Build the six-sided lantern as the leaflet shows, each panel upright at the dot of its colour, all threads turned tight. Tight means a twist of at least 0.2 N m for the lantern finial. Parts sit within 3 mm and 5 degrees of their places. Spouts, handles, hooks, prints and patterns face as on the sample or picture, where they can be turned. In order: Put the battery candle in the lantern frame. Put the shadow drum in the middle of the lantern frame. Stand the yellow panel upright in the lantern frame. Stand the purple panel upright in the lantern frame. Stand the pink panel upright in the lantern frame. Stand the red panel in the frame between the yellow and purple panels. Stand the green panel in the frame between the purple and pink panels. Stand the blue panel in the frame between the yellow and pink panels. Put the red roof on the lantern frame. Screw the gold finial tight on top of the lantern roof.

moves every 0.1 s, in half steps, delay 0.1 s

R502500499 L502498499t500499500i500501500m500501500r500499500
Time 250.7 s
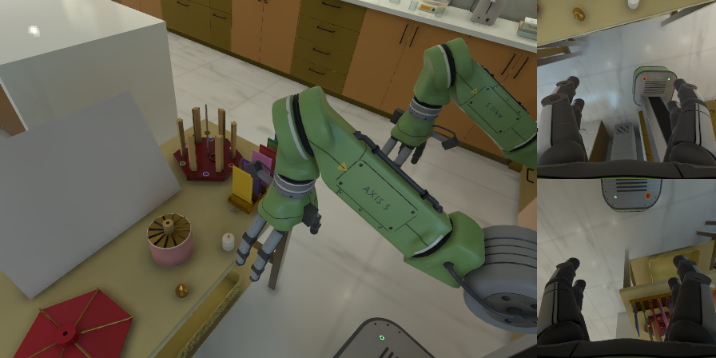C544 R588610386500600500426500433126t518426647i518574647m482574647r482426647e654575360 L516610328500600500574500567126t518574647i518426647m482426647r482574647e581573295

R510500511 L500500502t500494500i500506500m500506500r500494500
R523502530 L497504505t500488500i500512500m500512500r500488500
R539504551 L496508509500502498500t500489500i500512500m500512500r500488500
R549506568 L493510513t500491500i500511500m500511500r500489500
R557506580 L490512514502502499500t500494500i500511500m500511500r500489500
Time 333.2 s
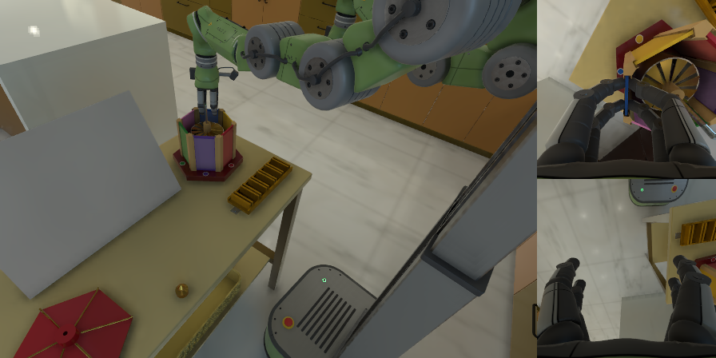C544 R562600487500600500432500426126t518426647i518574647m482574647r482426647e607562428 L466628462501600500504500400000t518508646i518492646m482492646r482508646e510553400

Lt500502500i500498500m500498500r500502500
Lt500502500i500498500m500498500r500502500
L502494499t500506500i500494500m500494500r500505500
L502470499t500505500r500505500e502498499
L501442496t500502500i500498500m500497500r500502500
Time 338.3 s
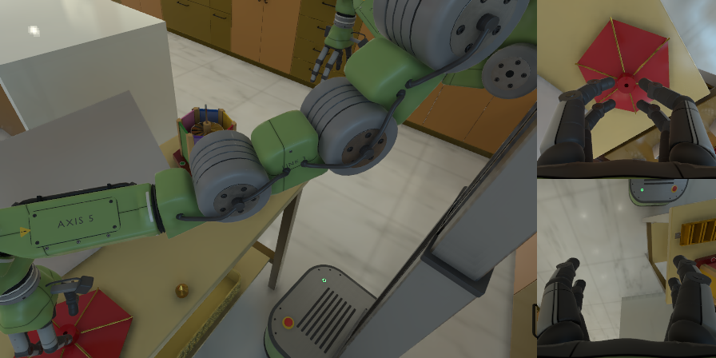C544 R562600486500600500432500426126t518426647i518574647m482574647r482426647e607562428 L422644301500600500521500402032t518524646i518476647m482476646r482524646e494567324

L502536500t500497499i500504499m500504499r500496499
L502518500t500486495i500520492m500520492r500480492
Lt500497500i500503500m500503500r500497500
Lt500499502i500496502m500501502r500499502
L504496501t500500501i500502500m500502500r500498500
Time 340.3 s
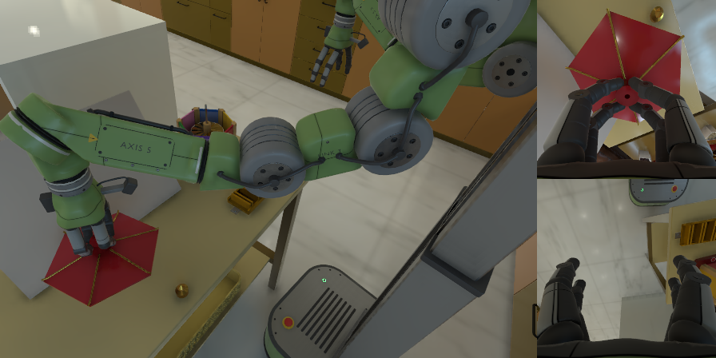C544 R562600486500600500432500426126t518426647i518574647m482574647r482426647e607562428 L433623336499600500537500407005t520510644i518489645m482492644r482511644e510570340

L532458596500490498500t498489495i500521490m500517491r500480490
L531460594502490499500i500520490
L531462594502490499500i500520491r500481491
L533464594500490498500t498490495i500519491m500516492
L533464594500490500500m500515492
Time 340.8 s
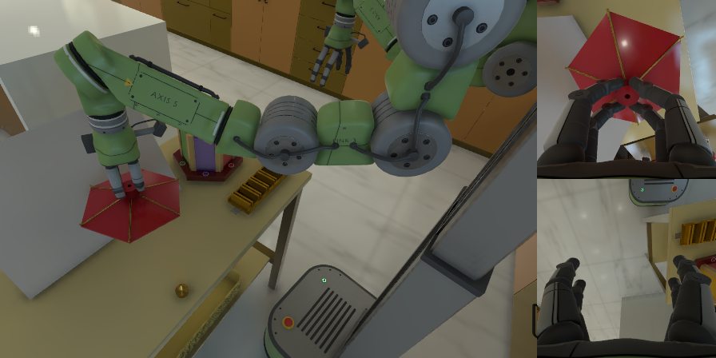C544 R562600486500600500432500426126t518426647i518574647m482574647r482426647e607562428 L441612362500600500547500411005t520510644i518489645m482492644r482511645e516564349

L533462594502490500500i500518492r500482492
L532462596502490499500t498491496m500514493
L532464596500490498500i500517492r500483492
L531466594500490498500
L531466594502490500500
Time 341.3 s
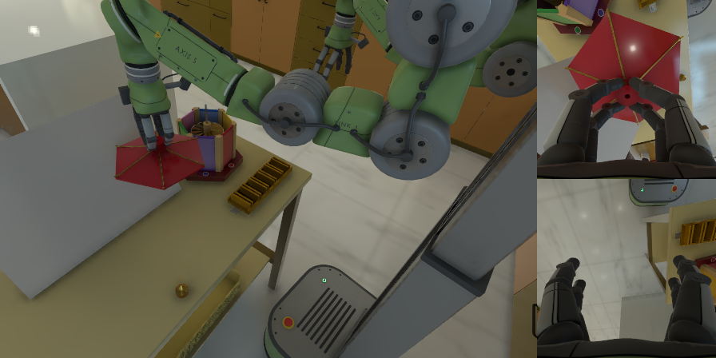C544 R562600486500600500432500426126t518426647i518574647m482574647r482426647e607562428 L449602388500600499555500416006t520511644i518489645m482492644r482511645e518557357

L531466594502490500500t498491496i500516493m500513494r500484493
L533468594502490500500t498492496e491476543
L533472594502490500500e491480547
L532474596502490499500i500515493m500512494r500485493
L532478596502488499500
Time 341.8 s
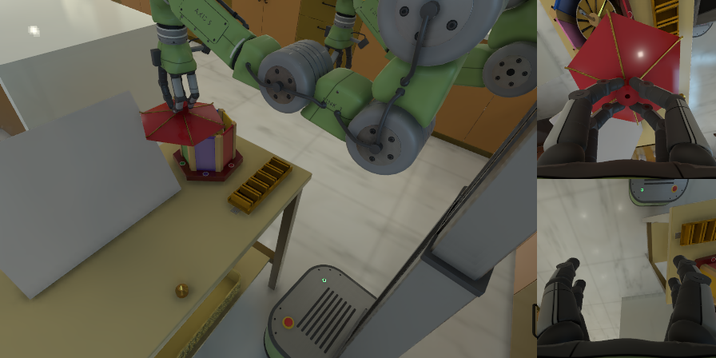C544 R562600486500600500432500426126t518426647i518574647m482574647r482426647e607562428 L458594415499600499563500422006t520511645i518489645m482491644r482512645e517549369

L533484594502488500500
L530496588502488500500
L527508577502488500500i500516493m500513493r500484493
L518520552502490500500
L510526525502494500500
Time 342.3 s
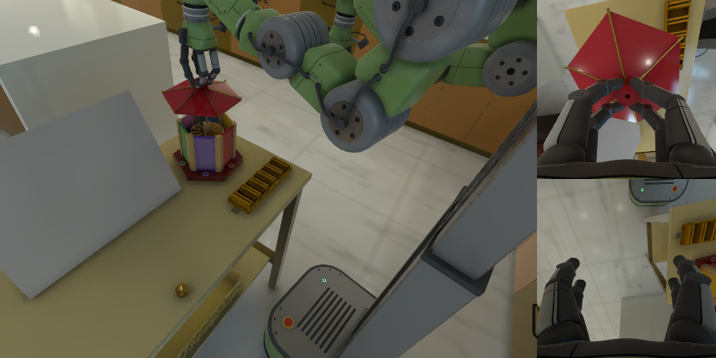C544 R562600487500600500432500426126t518426647i518574647m482574647r482426647e607562428 L466592440500600499571500430006t520511645i518489645m482491644r482512645e516543383

L502518507502496500500
hold
hold
hold
hold
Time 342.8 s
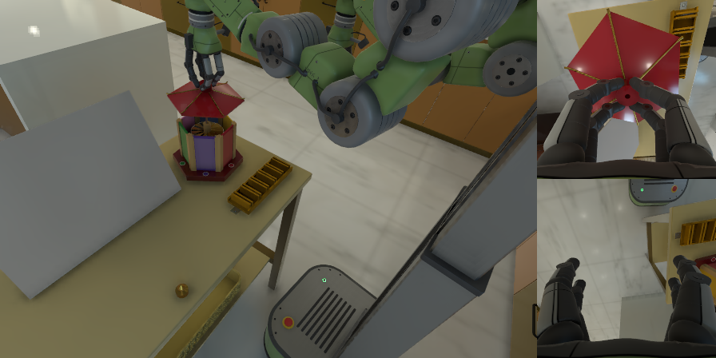C544 R562600486500600500432500426126t518426647i518574647m482574647r482426647e607562428 L467596444500600500574500433006t520511645i518489645m482491644r482512645e516544385

hold
L503498497
hold
L501498496
hold
hold
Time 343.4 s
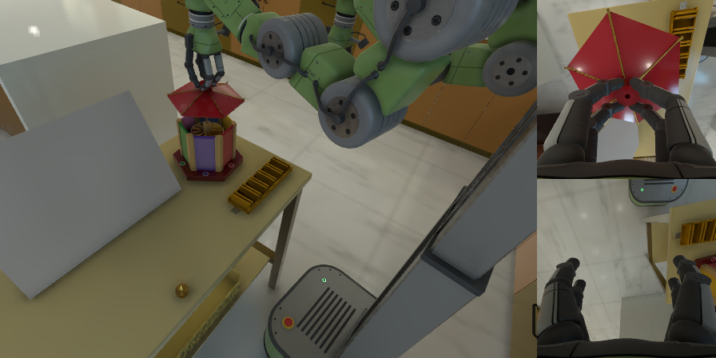C544 R562600487500600500432500426126t518426647i518574647m482574647r482426647e607562428 L467596444500600500574500432006t520511645i518489645m482491644r482512645e516544384

hold
L500502498
L499506498
L499516498
L500526498
L503528497
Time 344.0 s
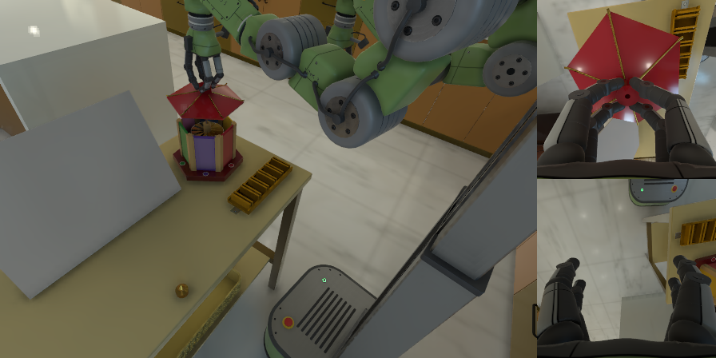C544 R562600487500600500432500426126t518426647i518574647m482574647r482426647e607562428 L466598444500600500574500433006t520511645i518489645m482491644r482512645e515545385

L503526497
L502528499
L500532498
L500536498e500524502
Re497500503 L500536498e500526502
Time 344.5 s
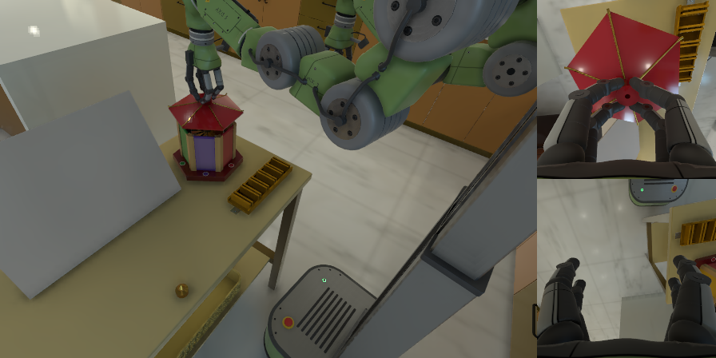C544 R562600487500600500432500426126t518426647i518574647m482574647r482426647e607562428 L466607444500600500574500433006t520511645i518489645m482491644r482512645e516550384

L503532497
L503524497
L502512499
L500502498
hold
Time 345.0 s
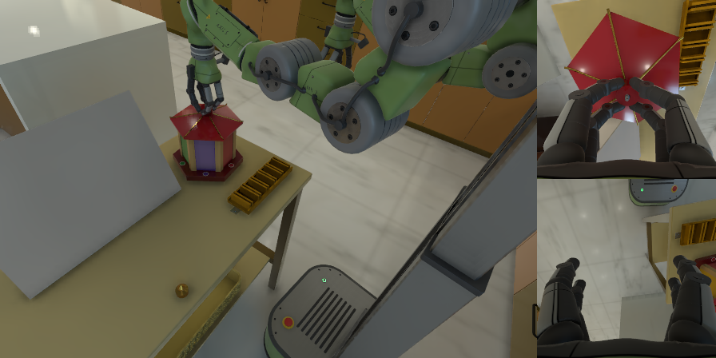C544 R562600487500600500432500426126t518426647i518574647m482574647r482426647e607562428 L466615444500600500574500432006t520511645i518489645m482491644r482512645e516555384

hold
L500500498t499493497i500513494m500511495r500487494
Lt500498499i500504498m500504498r500495498
Lt500501500i500499500m500499500r500501500
Lt500501500i500499500m500499500r500501500
Lt499502500i500499500m500498500r500502500
L503498497t499503500i500498500m500498500r500502500
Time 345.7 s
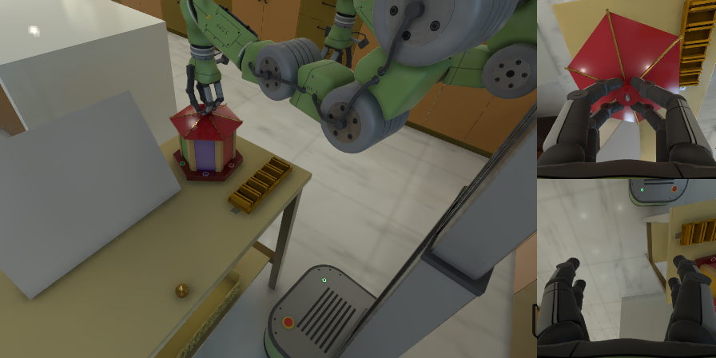C544 R562600487500600500432500426126t518426647i518574647m482574647r482426647e607562428 L466615444500600500574500432009t521512645i518487645m482490644r482514645e516555384

L503476497t499507500i500494500m500492500r500506500
L500454498500498500500t499505501m500493501r500504501
L501448496500496500500t499510501i500490501m500488501r500510501
L501456488500492500500t499509501i500490501m500489501r500509501
L500472465500482500500m500492501
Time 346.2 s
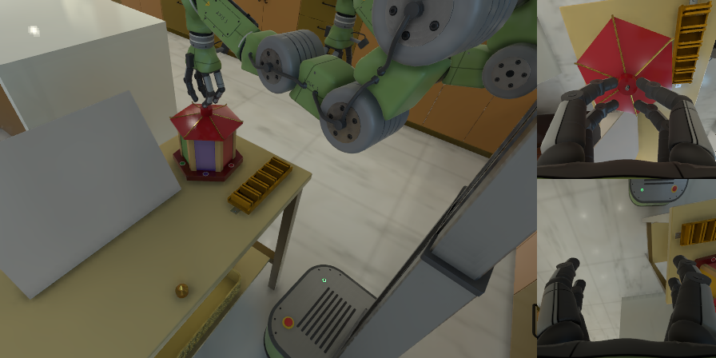C544 R562600487500600500432500426126t518426647i518574647m482574647r482426647e607562428 L466606443500600500575500434028t519523646i518479646m482479645r482522646e516551384

L498488442500474500500
L497506419498468500500r500502500
L496518406498466500500
L496528400500466500500m500499500
L496532400500466500500
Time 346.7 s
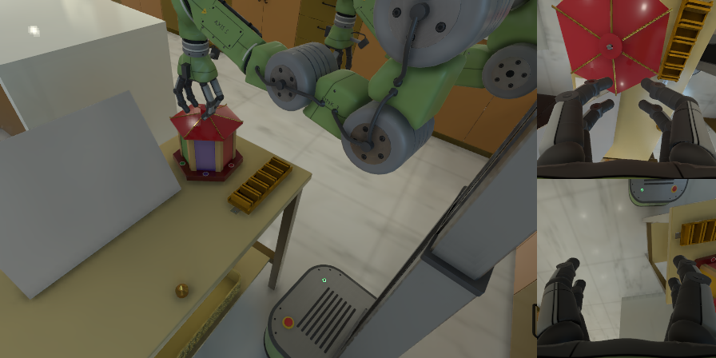C544 R562600486500600500432500426126t518426647i518574647m482574647r482426647e607562428 L465607424499600500590501457038t519527646i518473646m482473646r482527646e520552372

L496536400498466500500
L495536402498468500500
L497536403500468500500
L497538403498468500500
L499538403498468500500
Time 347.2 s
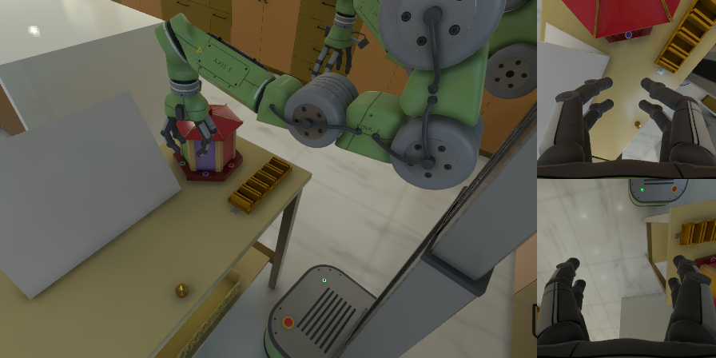C544 R562600487500600500432500426126t518426647i518574647m482574647r482426647e607562428 L464617397500600501599500488038t519527646i518473646m482473646r482528646e528558357

L501536403500468500500
L501538402498468500500
L503538402498468500500
L505538402500468502500
L507538403500468502500
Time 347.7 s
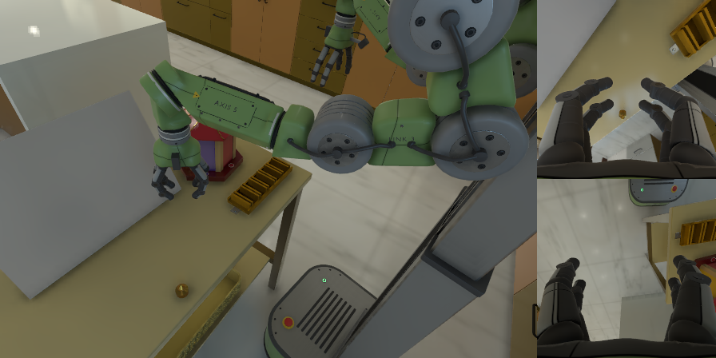C544 R562600486500600500432500426126t518426647i518574647m482574647r482426647e607562428 L463627370500600500598500519038t519527646i518473646m482473646r482528646e536562347

L512536402498470500500
L516536403498470500500
L519538404498468501500
L502498500500500500500
hold
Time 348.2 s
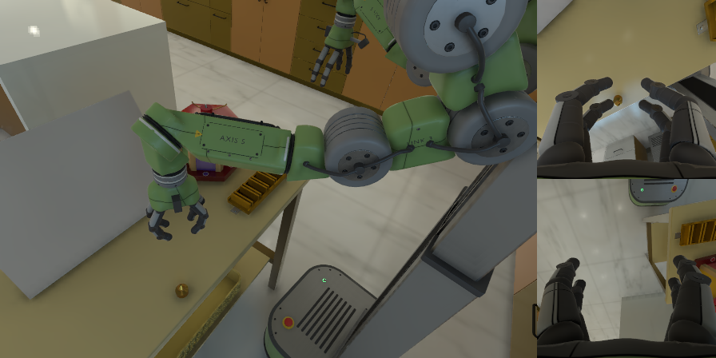C544 R562600486500600500432500426126t518426647i518574647m482574647r482426647e607562428 L465634352500600501593499538038t519527646i518473646m482473646r482528646e541565343

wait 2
L502498499
hold
Le500510500
Le500500500
L500498500
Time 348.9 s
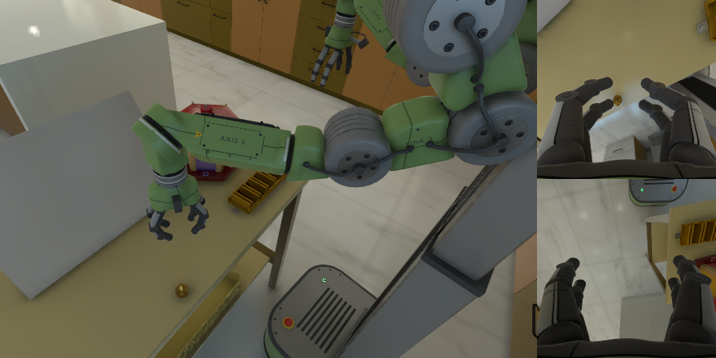C544 R562600486500600500432500426126t518426647i518574647m482574647r482426647e607562428 L465634352501600501593499538038t519527646i518473646m482473646r482528646e541566343

hold
hold
hold
L487510501
L473524500500500502500
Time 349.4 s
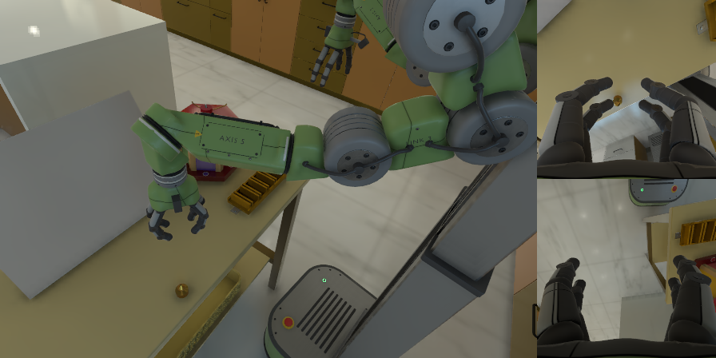C544 R562600486500600500432500426126t518426647i518574647m482574647r482426647e607562428 L465634352501600501593499538038t519527646i518473646m482473646r482528646e541565343

L474538496
L485546492
L495546488
L501540488500500502500
L504522493
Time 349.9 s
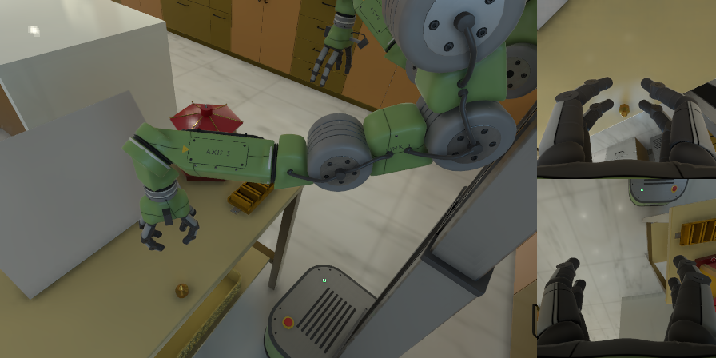C544 R562600486500600500432500426126t518426647i518574647m482574647r482426647e607562428 L459645351500600500593500538038t519527646i518473646m482473646r482528646e535569344

hold
hold
L502500500
L501500496
L507502481500508500500
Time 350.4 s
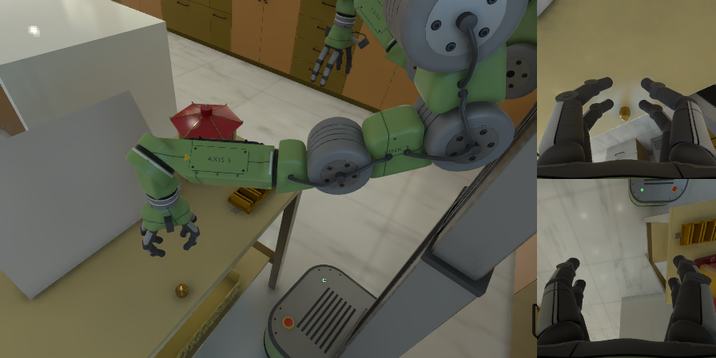C544 R562600486500600500432500426126t518426647i518574647m482574647r482426647e607562428 L460648350500600500593500538038t519527646i518473646m482473646r482528646e535570344

L513502462500520500500
L520504443500528500500
L523506430500534500500
L526508426500536500500
L526508428498536500500
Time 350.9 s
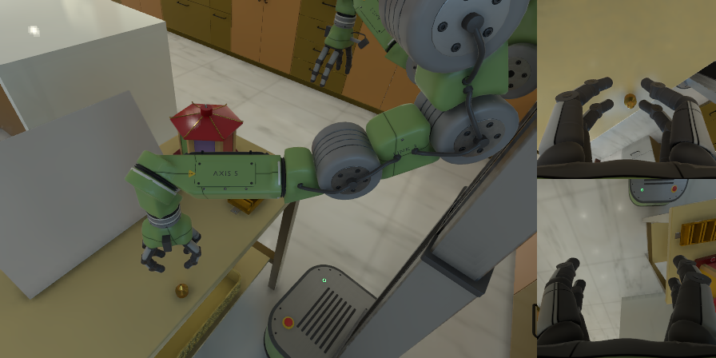C544 R562600486500600500432500426126t518426647i518574647m482574647r482426647e607562428 L463649338500600501598500519038t519527646i518473646m482473646r482528646e539572342

L518506443498530500500
L512504460498520500500
L508500477500510500500
hold
hold
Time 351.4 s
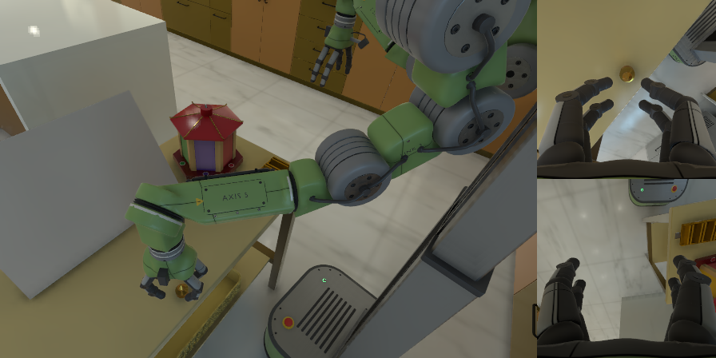C544 R562600486500600500432500426126t518426647i518574647m482574647r482426647e607562428 L467651325500600501600500495038t519527646i518473646m482473646r482528646e541573340

hold
L502516500498500501500
L502532499
L502536499
L502536499t500498500i500502500m500502500r500498500
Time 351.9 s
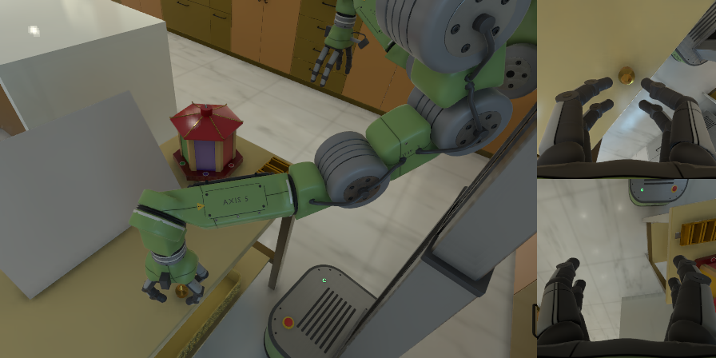C544 R562600486500600500432500426126t518426647i518574647m482574647r482426647e607562428 L467655325500600500600500495038t519527646i518473646m482473646r482528646e541575340

L502534500t500496500i500504500m500504500r500495500
L502526500
L502514500t500496500i500504500m500504500r500495500
Lt500496500i500504500m500504500r500495500
L502498499i500504500m500504500
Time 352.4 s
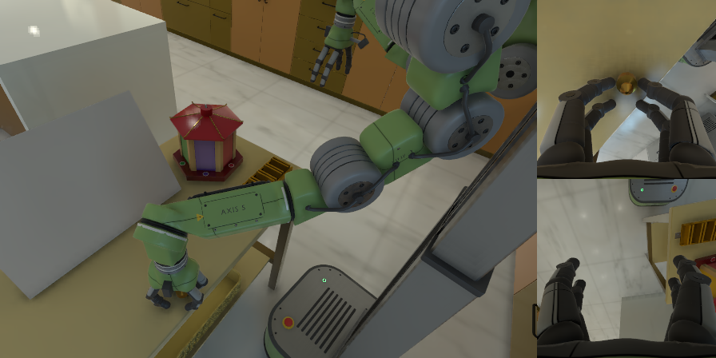C544 R562600486500600500432500426126t518426647i518574647m482574647r482426647e607562428 L467662325500600500600500495029t519522646i518477646m482477646r482522646e540577340

Li500504499m500504499r500495499
Lt500488496i500518494m500518494r500482493
Lt500479491i500530486m500529486r500471485
L500496500i500528487m500524488r500476488
L501482504t500482493i500525490m500511496r500489496e506510501
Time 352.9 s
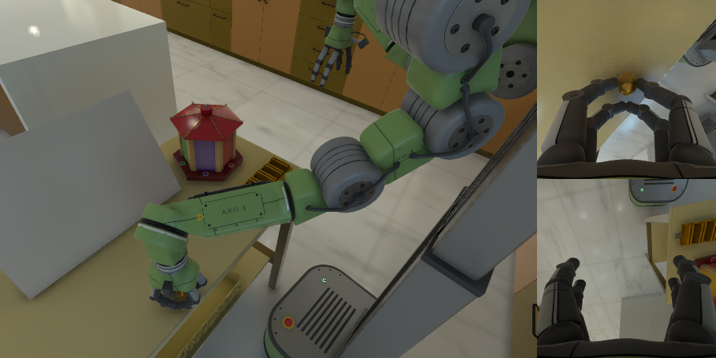C544 R562600486500600500432500426126t518426647i518574647m482574647r482426647e607562428 L468662325499600500600501495022t519519646i518481645m482494641r482505640e540577340

L499466514500496500500t500486495i500519493m500506499r500494499
L495458538500488500500t500488496i500516495m500503500r500498500
L487454561500482500500t500491498i500513497m500500501r500501501
L485454577500478498500t500494498i500509497m500497501r500504501
L483450584502476499500t500495499i500507498m500495502r500505502
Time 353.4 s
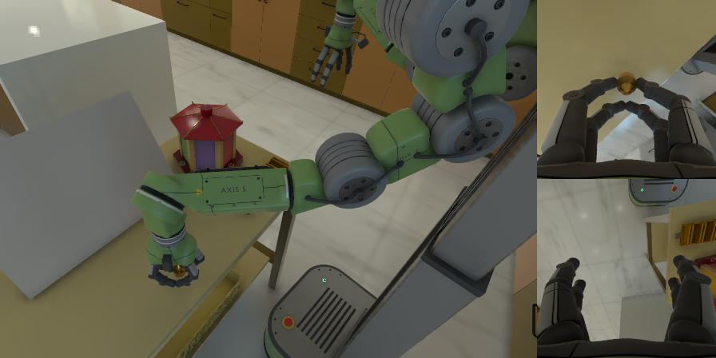C544 R562600486500600500432500426126t518426647i518574647m482574647r482426647e607562429 L465652335499600499600501505023t519519646i518480647m482492643r482506642e541576341

L483448588502474500500t500496499i500506498m500494502r500506502
L484448589502472500500t500497499i500504499m500494502r500506502
L484446589502472500500t500497499i500503499m500495501r500505502
L486446589502474499500t500498499m500496501
L490446590500474498500i500503499m500497501r500503501
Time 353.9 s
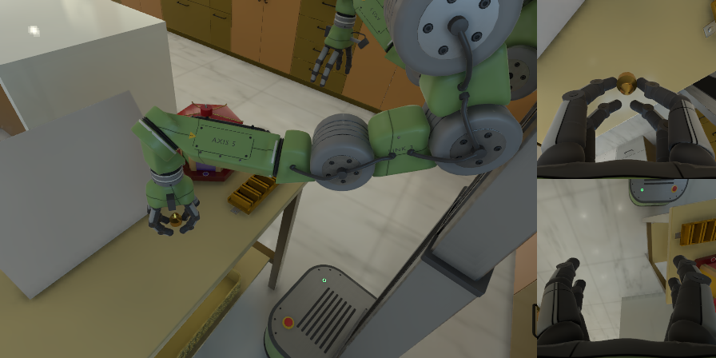C544 R562600486500600500432500426126t518426647i518574647m482574647r482426647e607562429 L461638360499600499595501530024t519520647i518480647m482485645r482514645e537569345

L494446591500474500500
L499446590502474500500t500497499r500501500
L502444591502472500500t500495499i500506498m500502499r500498499
L507446590502472500500i500507498m500504499r500496499
L509448589502474500500i500508498
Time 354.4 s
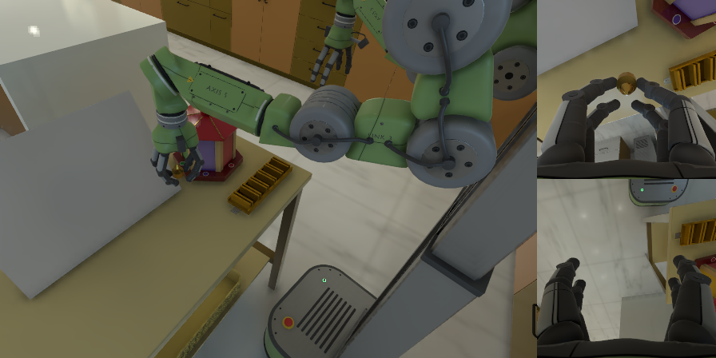C544 R562600486500600500432500426126t518426647i518574647m482574647r482426647e607562428 L460624385500600499585501553024t519520647i518480647m482484646r482515645e530561352

L513448590502474499500i500507498m500502499
L517446589502472499500t500496499i500505499m500499500r500501500
L519448589502472500500t500497499i500504499m500497501r500502501
L521452592500472500500i500503499r500503501
L522458594500472500500t500498499m500497501r500503501
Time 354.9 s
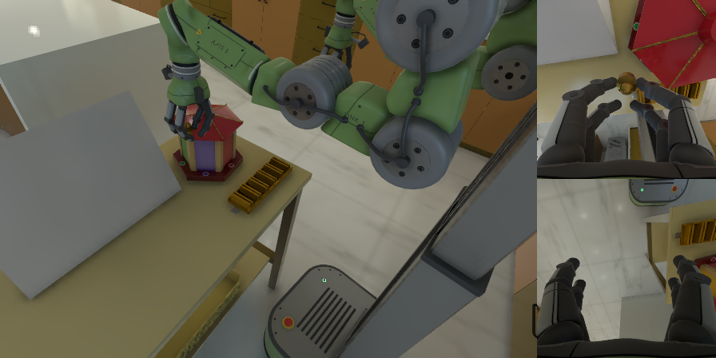C544 R562600486500600500432500426126t518426647i518574647m482574647r482426647e607562428 L464610411500600499568501573024t519520647i518480647m482485645r482514645e525553362

L522464596502472500500i500503499
L524476596502472500500
L523488592502472500500
L519500575502478499500t500497499i500505499m500501500r500499500
L512508550502486499500t500496499m500502499r500498499
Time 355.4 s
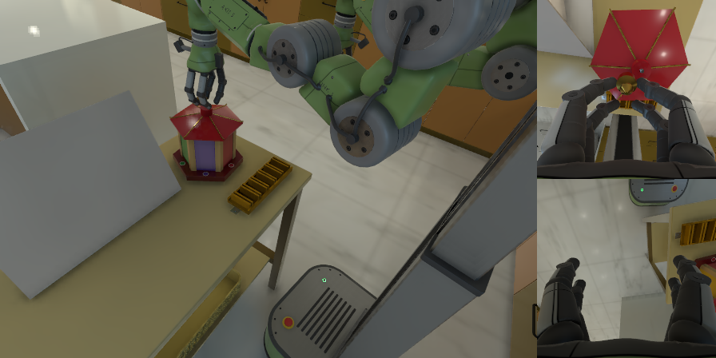C544 R562600487500600500432500426126t518426647i518574647m482574647r482426647e607562428 L470603437500600499547501588025t519520647i518479647m482483646r482516646e520544377

L507506522502492500500i500506498r500497499
L503502505r500498499
L501500496i500505499r500500501
Lt500497499i500504499r500501500
Lm500499500
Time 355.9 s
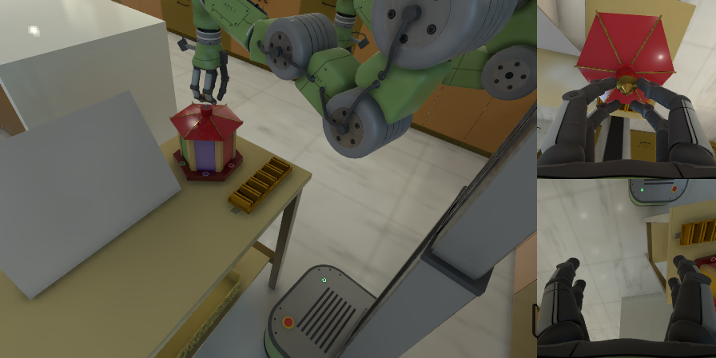C544 R562600486500600500432500426126t518426647i518574647m482574647r482426647e607562428 L471605442500600499542500591024t519520647i518480647m482484645r482514646e519543382

Li500503499m500499501r500501500
L500500498t500498499m500498501r500502501
L501504496t500497499i500504499m500499500r500501500
L501510496i500505499m500501500e500514500
L503516497t500496499i500506498m500502499r500498499e500522500
L502518499t500495499i500507498m500503499r500497499
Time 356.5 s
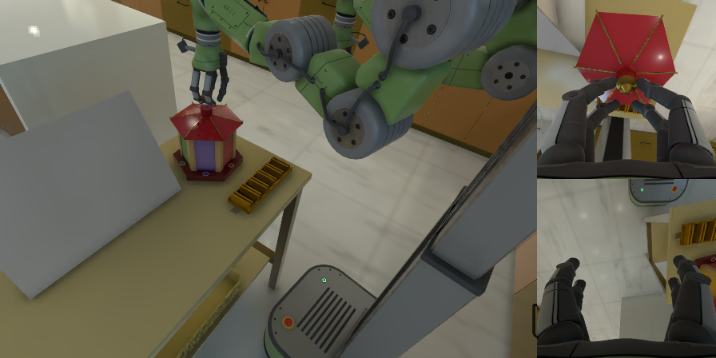C544 R562600487500600500432500426126t518426647i518574647m482574647r482426647e607562428 L471606442500600499542500591025t519520646i518479647m482483646r482515645e519545382

L500520498m500503499
L500514498
Lt500497499i500506499m500500501r500500501
Li500505499m500498501r500502501
Lt500498499i500504499m500497501
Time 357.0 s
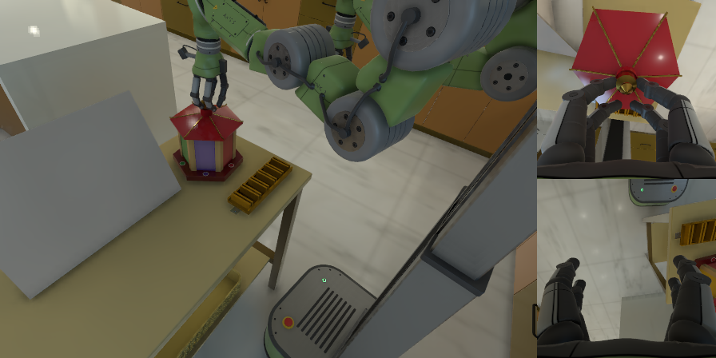C544 R562600486500600500432500426126t518426647i518574647m482574647r482426647e607562428 L471610442500600500542500591024t519519647i518479647m482486645r482513645e519548382

Lr500502500
L499502496500526500500t500499499i500503499m500497500r500502500
L495502488500570500500t500499500r500502501
L491500485500600500500t500498500i500505499m500501500r500500501
L489500487500610500500t500494498i500510497m500506498r500495498
L485500492500610500500t500492498i500511497m500508498r500492497
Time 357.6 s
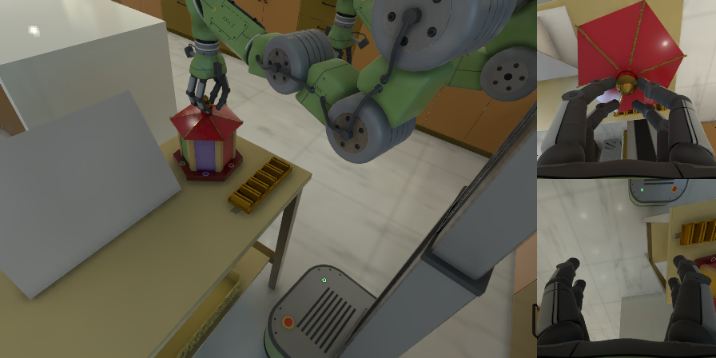C544 R562600487500600500432500426126t518426647i518574647m482574647r482426647e607562428 L469610440500600499578500563025t519520647i518479647m482482646r482516646e519550381

L485500494500610500500t500495498i500509497m500504499r500495498
L484498498500612500500t500496499i500507498m500499500r500501500
L485500503500612500500t500497499i500505498m500496501r500504501
L486500507500612500500i500504499r500505502
L487498509500610500500t500498499i500503499m500496501
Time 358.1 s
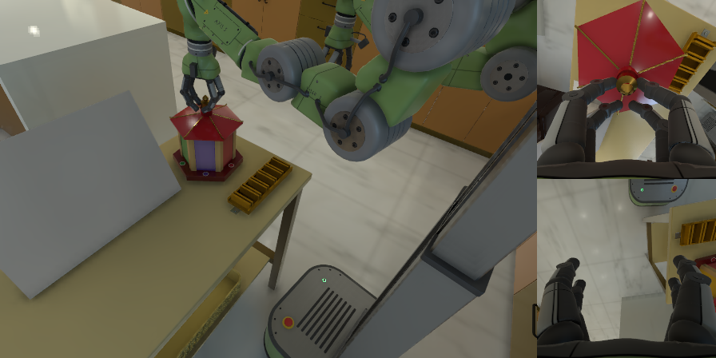C544 R562600486500600500432500426126t518426647i518574647m482574647r482426647e607562428 L465611439500600500593500463024t519520646i518480646m482487644r482512644e516554382

L489498512500610500500t500497499i500504499m500498501
L493500513500610500500t499495499i500505499m500501500r500499500
L497500514502610500500t499493498i500508498m500504499r500496498
L500498516502612500500r500495498
L503498515500612500500t500494498i500507498m500502499r500498499
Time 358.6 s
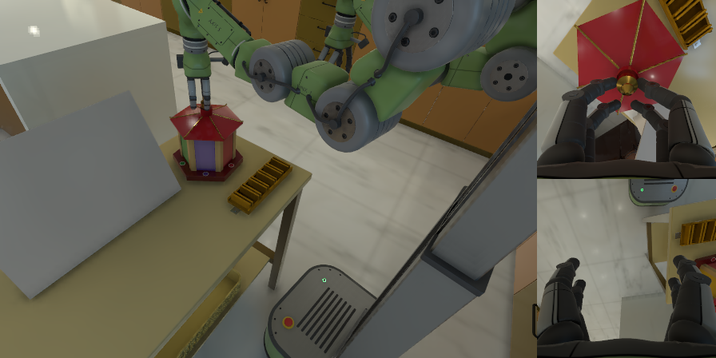C544 R562600487500600500432500426126t518426647i518574647m482574647r482426647e607562428 L462611443500600500514500401024t518520647i518480646m482485645r482514645e513556385

L507500514500612502500t500495499i500505499m500499501r500501501
L509500515501610502500t500496499i500504499m500497501r500503501
L512498511500610500500t500497499i500503499m500496501r500504501
L515498508500610500500i500502499
L517500506500610500500r500503501
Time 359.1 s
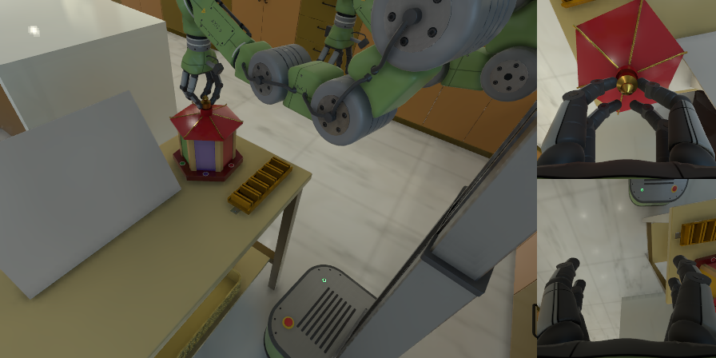C544 R562600486500600500432500426126t518426647i518574647m482574647r482426647e607562428 L464610447500600500420500440025t518520647i518480647m482485645r482514645e513559388

L518500502500610500500i500504499r500501500
L519498498500612500500t500495498i500507498m500503499r500497499
L520500495500612500500t500493498i500509497m500505498r500495498
L519498490500610500500i500510497m500506498r500494498
L515498487500610500500
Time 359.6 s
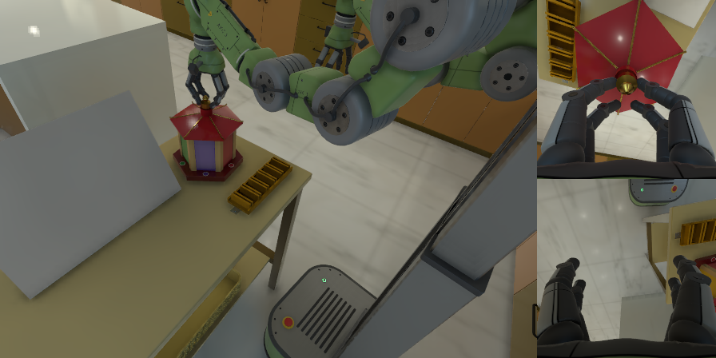C544 R562600486500600500432500426126t518426647i518574647m482574647r482426647e607562428 L468611448500600500408500540024t519520646i518480646m482485645r482513645e515564388

L512500484500612500500i500508498m500501500r500499500
L510498484500610500500t500497499i500504499
L507498481500610500500t500501500i500501500m500499500r500501500
L504500484500586500500i500499500m500498500r500502500
L502500492498542500500t500502500i500499500m500497500r500503500
